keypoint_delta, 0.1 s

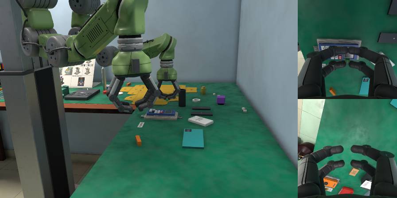R -44 195 594, 0 100 0, 96 0 28, 14, tips 18 -15 130, 18 15 130, -18 14 130, -18 -14 130. L 76 316 1118, 1 100 0, 99 -1 -17, 0, tips 18 8 130, 18 -6 130, -18 -10 131, -18 11 131. Base. Camera 398, -1 27 96, 100 3 0

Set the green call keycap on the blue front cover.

R502501499495500499503500502t500499500i500500500m500500500r500500500 L501500499505501499496501501t500499499i500502498m500505498r500495498 B479510501
